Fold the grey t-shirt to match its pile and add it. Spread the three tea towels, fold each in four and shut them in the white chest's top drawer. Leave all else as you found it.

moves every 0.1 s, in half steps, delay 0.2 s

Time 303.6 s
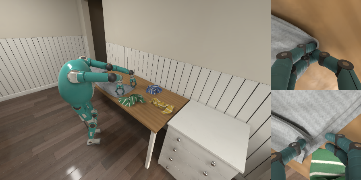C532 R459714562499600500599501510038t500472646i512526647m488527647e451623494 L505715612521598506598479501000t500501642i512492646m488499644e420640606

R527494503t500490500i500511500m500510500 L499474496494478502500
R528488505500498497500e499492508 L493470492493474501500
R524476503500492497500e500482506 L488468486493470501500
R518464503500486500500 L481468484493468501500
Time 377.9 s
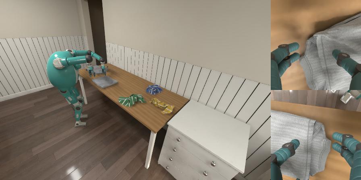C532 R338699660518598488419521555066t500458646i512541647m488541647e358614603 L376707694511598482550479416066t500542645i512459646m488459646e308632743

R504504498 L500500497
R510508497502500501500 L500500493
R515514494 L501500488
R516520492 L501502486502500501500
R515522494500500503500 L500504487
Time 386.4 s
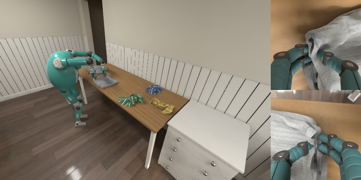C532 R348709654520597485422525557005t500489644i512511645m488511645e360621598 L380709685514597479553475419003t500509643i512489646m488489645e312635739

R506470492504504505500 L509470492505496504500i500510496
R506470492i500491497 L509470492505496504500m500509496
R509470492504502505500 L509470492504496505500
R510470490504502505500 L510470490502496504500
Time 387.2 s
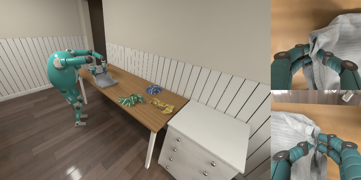C532 R351695650513599489423517561004t500489644i512511646m488510645e363613588 L383696682510599486560483421003t500509643i512489646m488489645e318628734

R512472487504504505500e503478472 L513472490503496502500
R510474487 L511476488503496502500
R507478490503502502500 L510478490
R508486493 L508486493503498502500
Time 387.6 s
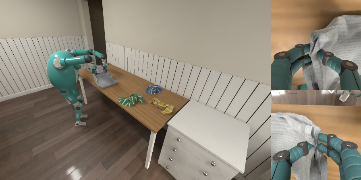C532 R354688648510599492424513564004t500489644i512510646m488510645e364608581 L386689679508599490563487423003t500509643i512489646m488489645e322623729

R505492496500500503500 L505492496
hold
hold
hold
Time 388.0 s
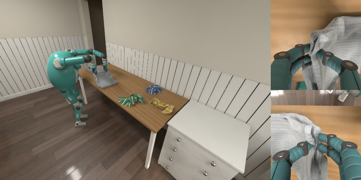C532 R355685646508599493424511564004t500489644i512511646m488510645e364607579 L388686678506599492564490424003t500509643i512489646m488489645e323622726

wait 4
L500500500
R501496498t500514493i500488495m500489495 L501496498t500487493i500512495m500512495
R504486495502502501500t500515493m500488495 L506484495t500486493
R507472490 L510472490502498501500i500513495
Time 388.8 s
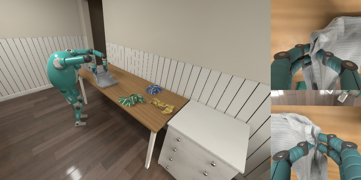C532 R355685646508599493424511564004t500489644i512510646m488510645e364607579 L388685678506599492564490424003t500509643i512489646m488489645e323622726

R510462487503502502500 L512462487503496502500m500512495
R511454486t500515493i500487495 L511454486t500486493
R511450486502502504500 L512448487503498502500i500513494
R511446486502502504500i500487494 L512446487502496504500
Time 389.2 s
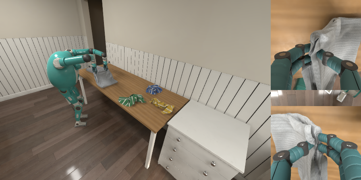C532 R357677644507600495425509565004t500489644i512511646m488510645e364603574 L390677675506600494565491425002t500509643i512489646m488489645e326618722

R512446484502502504500 L510446487504496505500
R511446486502502504500 L506444492505496504500
R511444486502502504500 L504444495503496502500
R508442486503498502500e491470476 L500444497502494501500
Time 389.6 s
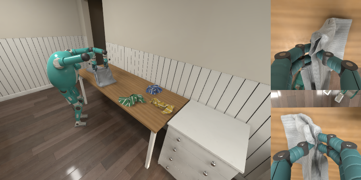C532 R360666641504600496426505567004t500489644i512510646m488510645e363599568 L392666673503600496567495426002t500509643i512489646m488489645e328611716

R505444486503494502500e489470477 L497444498502490501500
R502444487502492501500 L496442499502486501500
R504444485500490503500 L493440500502484501500
R502442487500490503500 L490442500502484504500
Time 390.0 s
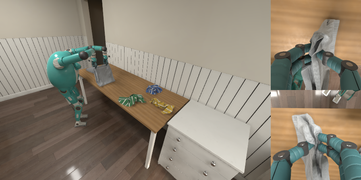C532 R361653638502600499423503564004t500489644i512510646m488510645e361593563 L392653673502600498573497431002t500509643i512489646m488489645e328605714

R501442486500490503500 L488444499500484503500
R501444486502490501500 L487444498502484501500
R504446485502490501500 L486446499502486501500
R506446485499486502500e488478489 L483446500500482503500
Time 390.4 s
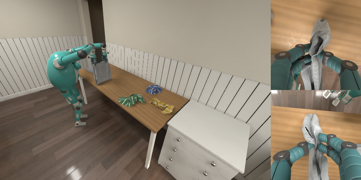C532 R361641635501600500418501558004t500489644i512510646m488510645e359589560 L389641672501600499580499441002t500509643i512489646m488489645e327598712

R510450487499480502500e490480493 L480450500500476503500
R512452487500474500500e493486492 L476452502502472501500e485464504
R516456482500468500500e494492491 L470454500500468500500e477456511
R517452480500464500500 L464450501500464500500t500486493e472456514
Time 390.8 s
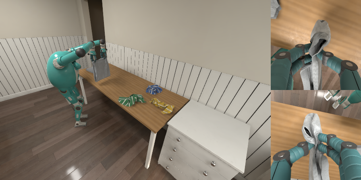C532 R364630632500600500411500545004t500489644i512510646m488510645e357585558 L385630672500600500589500455002t500508643i512489646m488489645e325592712

R518454483500464500500 L458454503499464502500e472464517
R516462485500464500500 L455462504499464502500e470462520
R514464488500462500500e491482496 L456464502500464500500m500513495e467458518
R511470488498464499500m500488495e487474498 L456470499500464503500e470468517
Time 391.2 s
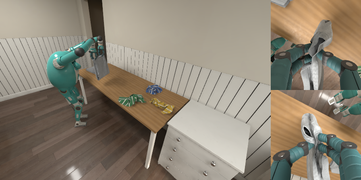C532 R367620628500600501402500520004t500489644i512510646m488510645e356583556 L377620673500600499598500481002t500508643i512490646m488489645e318582716

R510470493498464499500e484472498 L454470498499464502500
R510478497500464500500e489482502 L455476497500466500500
R510482500500468500500e494490505 L458482496500468500500
R507486500500474500500e496494505 L464486495499472502500
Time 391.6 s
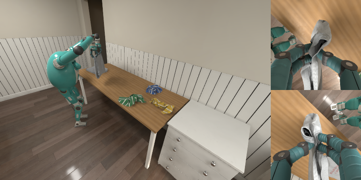C532 R370614626500600500400500493003t500490644i512510646m488510645e354578556 L367614673500600500600500507001t500508643i512490646m488490646e312576720

R506494502500480500500e498494506 L472494497500480503500
R504496501500486500500 L483494500502486501500
L491496498
hold
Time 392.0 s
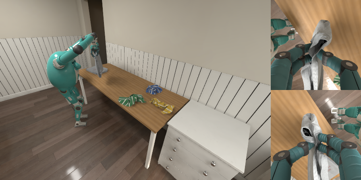C532 R371612627500600500403500477003t500490644i512510646m488509645e353577557 L361612672500600500597500523001t500508643i512490646m488490646e308574722

R500500500
hold
hold
E497496
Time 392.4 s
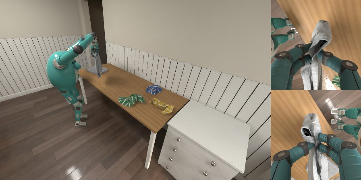C532 R371612627500600500403500476003t500490644i512510646m488509645e353577557 L360612672500600500597500524001t500508643i512490646m488490646e308574722

E482477
E458447
E436418
E426405
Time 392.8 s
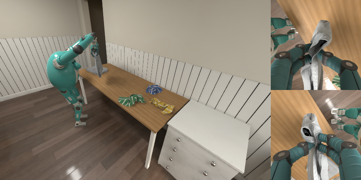C532 R371612627500600500403500477003t500490644i512510646m488509645e353577557 L360612672500600500597500524001t500508643i512490646m488490646e308574722

E433414
E454442
hold
hold
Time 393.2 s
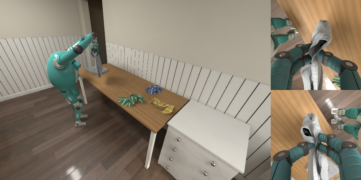C532 R371612627500600500403500477003t500490644i512510646m488509645e353577557 L360612672500600500597500524001t500508643i512490646m488490646e308574722

hold
hold
hold
hold
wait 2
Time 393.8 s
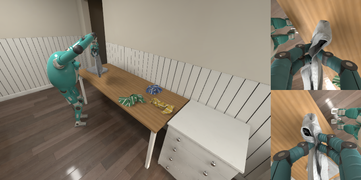C532 R371612627500600500403500477003t500490644i512510646m488509645e353577557 L360612672500600500597500524001t500508643i512490646m488490646e308574722

hold
B499501500
B497503499
B495507498
B492510498
L497498503 B490513497
B487516496
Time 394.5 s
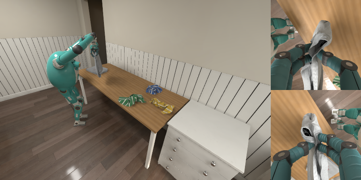C532 R369612628500600500403500477003t500490644i512510646m488509645e350577559 L358612673500600500597500524001t500508643i512490646m488490646e306574724

B485519495
B483522495
B481524495
B479527494
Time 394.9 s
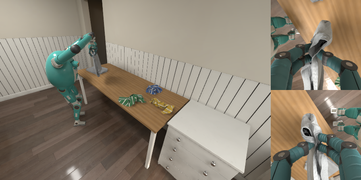C532 R361612633500600500402500478003t500490644i512510646m488509645e341577564 L351612678500600500598500522001t500508643i512490646m488490646e299574729

B477529493
B475531492
B473533492
B472535492
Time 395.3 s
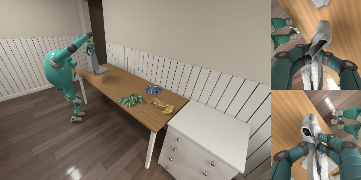C532 R348612640500600500402500480003t500490644i512510646m488509645e327577572 L339612686500600500598500520001t500508643i512490646m488490646e289574738

B472536492
B471537491
B470538491
B469539491
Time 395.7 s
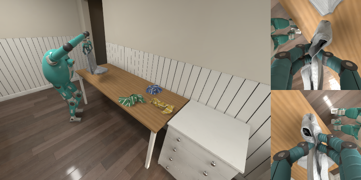C532 R333612650500600500401500483003t500490644i512510646m488509645e310577582 L325612696500600500598500518001t500508643i512490646m488490646e276574750

B468540491
B468540490
B469540490
B469540491
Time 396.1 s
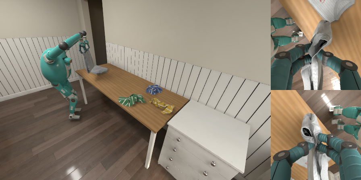C532 R316612662500600500401500486003t500490644i512510646m488510645e291577594 L309612708500600500599500515001t500508643i512490646m488490646e262574762

B470539491
B470537491
B471536491
B472536492
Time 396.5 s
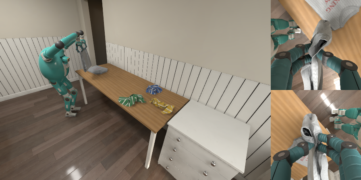C532 R301612672500600500401500488003t500490644i512510646m488510645e278577604 L296612719500600500599500512001t500508643i512490646m488490646e252574773

B473534492
B474532492
B476530493
B478528493
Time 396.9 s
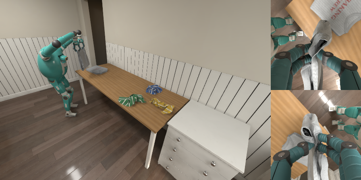C532 R286612684500600500400500491003t500490644i512510646m488510645e258577618 L281612731500600500600500510001t500508643i512490646m488490646e237574788

B479526494
B482523495
B484521495
B486518496
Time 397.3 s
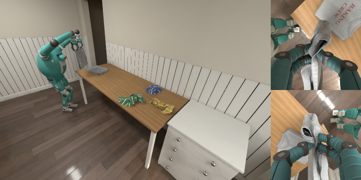C532 R275612693500600500400500493003t500490644i512510646m488510645e246577627 L272612739500600500600500508001t500508643i512490646m488490646e229574797

B488515496
B491511497
B493508498
B495505499
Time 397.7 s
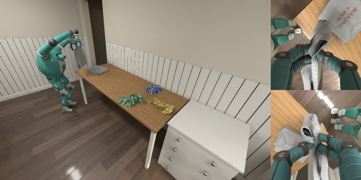C532 R269612698500600500400500494003t500490644i512510646m488510645e239577632 L266612744500600500600500507001t500508643i512490646m488490646e224574802

hold
B500502499
B499505497
B498510494
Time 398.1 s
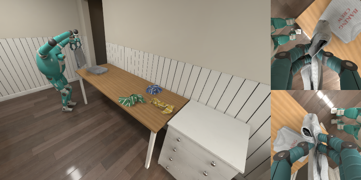C532 R268612698500600500400500494003t500490644i512510646m488510645e238577633 L265612745500600500600500506001t500508643i512490646m488490646e223574804

Rt500515493 B497514491
B496517489
Rm500488495 B495520487
B495524485
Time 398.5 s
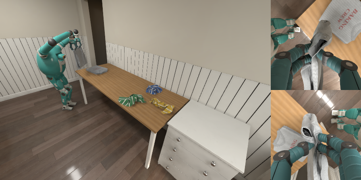C532 R266612701500600500400500497003t500490644i512510646m488510645e234577637 L264612748500600500600500504001t500508643i512490646m488490646e223573807

B494527483
B494530481
B493532479
B493534478
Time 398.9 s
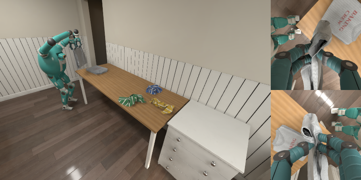C532 R262612706500600500400500501003t500490644i512510646m488510645e229577642 L263612753500600500600500500001t500508643i512490646m488490646e224574813

B492536477
B492538476
B492538475
B492539475
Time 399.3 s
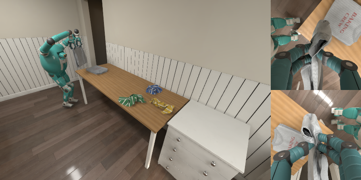C532 R257612715500600500400500509003t500490644i512510646m488510645e218577655 L261612762500600500600500492001t500508643i512490646m488490646e227574826

B492539475
B492539475
B492538475
B492536476
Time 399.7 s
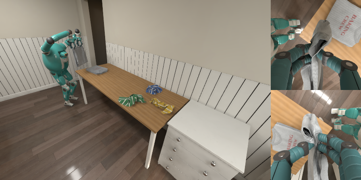C532 R252612725500600500401500516003t500490644i512510646m488510645e208577668 L260612771500600500599500484001t500508643i512490646m488490646e231574837

B493534478
B493533479
B493531480
B494528482
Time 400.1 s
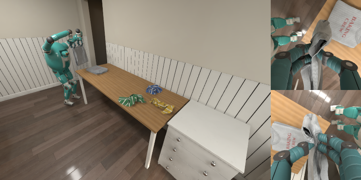C532 R248612734500600500403500523003t500490644i512510646m488510645e201577680 L259612779500600500597500478001t500508643i512490646m488490646e235574847

B495525484
B495521486
B496518488
B497515491
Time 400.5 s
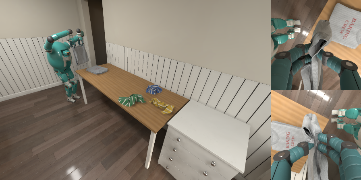C532 R246612740500600500404500527003t500490644i512510646m488510645e197577687 L259612785500600500596500473001t500508643i512490646m488490646e238574853

B498511493
B498506496
B499503498
B501503499
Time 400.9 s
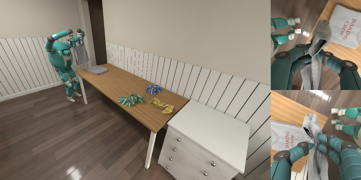C532 R245612744500600500405500530003t500490644i512510646m488510645e194577693 L259612788500600500596500471001t500508643i512490646m488490646e240574857

B504506497
B508510494
B512515491
B515520489
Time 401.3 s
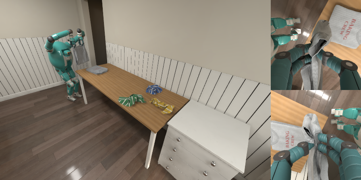C532 R246612744500600500405500531003t500490644i512510646m488510645e195577695 L261612788500600500595500470001t500508643i512490646m488490646e243574859

B517524487
B520528485
B522531483
B524533482
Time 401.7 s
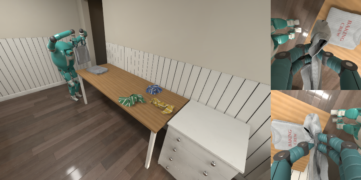C532 R255612748500600500406500534003t500490644i512510646m488510645e201577700 L271612792500600500594500466001t500508643i512490646m488490646e255574862

B525534481
B527536480
B527536480
B527536480
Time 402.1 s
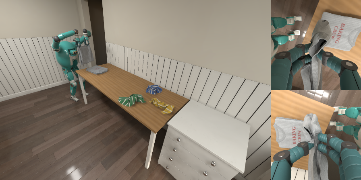C532 R267612753500600500408500540003t500490644i512510646m488510645e210577709 L285612796500600500592500461001t500508643i512490646m488490646e274574867

B527536480
B527536480
B525535481
L500500500 B523532483
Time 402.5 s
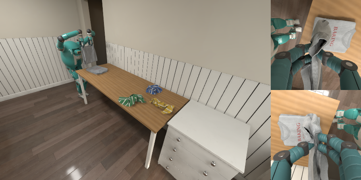C532 R278612758500600500410500545003t500490644i512510646m488510645e218577715 L299612799500600500590500456001t500508643i512490646m488490646e289574871

B522529484
B519526485
B516522487
B514519490
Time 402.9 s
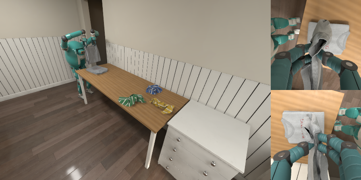C532 R290612761500600500413500549003t500490644i512510646m488510645e228577722 L313612802500600500587500451001t500508643i512490646m488490646e307574874

B511515493
B507510495
B503505497
L495498499500500500500
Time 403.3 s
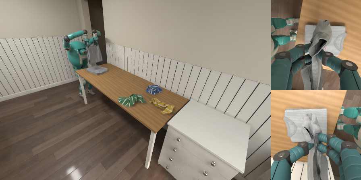C532 R297612763500600500414500552003t500490644i512510646m488510645e235577726 L321612803500600500586500449001t500508643i512490646m488490646e319574875

hold
hold
hold
hold
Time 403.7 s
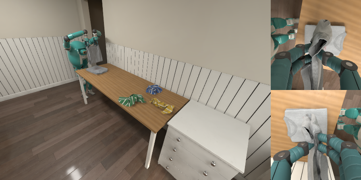C532 R296612763500600500415500552003t500490644i512510646m488510645e235577727 L321612803500600500586500449001t500508643i512490646m488490646e319574875

hold
hold
hold
R500500500 L500500500
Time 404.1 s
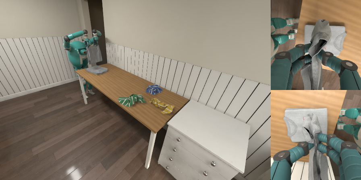C532 R297612763500600500415500552003t500490644i512510646m488510645e235577727 L321612803500600500586500449001t500508643i512490646m488490646e320574875

hold
hold
hold
hold
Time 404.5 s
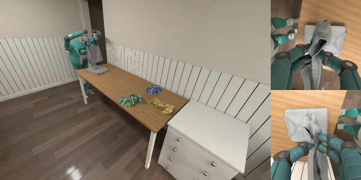C532 R297612763500600500415500552003t500490644i512510646m488510645e235577727 L321612803500600500586500449001t500508643i512490646m488490646e320574875

hold
hold
hold
R491504501 L491504501
R482508501 L482508501
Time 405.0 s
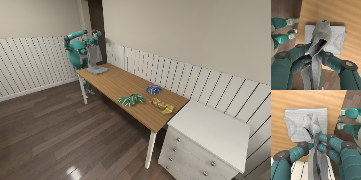C532 R297612763500600500415500552003t500490644i512510646m488510645e235577727 L321612803500600500586500449001t500508643i512490646m488490646e320574875

R472510500 L472510500
R469514502 L468512500
R464518502 L464516502
R465520504 L465520504
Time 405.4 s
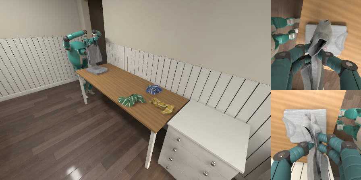C532 R293613763500600500415500552003t500490644i512510646m488510645e232578725 L317614803500600500586500449001t500508643i512490646m488490646e320574876

R466520506 L465522504
R467522508 L467522508
R469524511 L469522511
R470526513e484500493 L470524513
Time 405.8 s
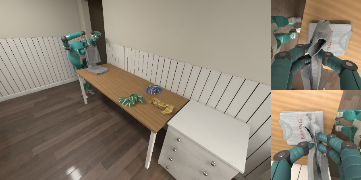C532 R285618764500600500415500552003t500490644i512510646m488510645e226580720 L309618804500600500586500449001t500508643i512490646m488490646e320574877

R472526516 L471528514
R472528516 L472528516
R472530516 L472530516
R474532515 L475532517
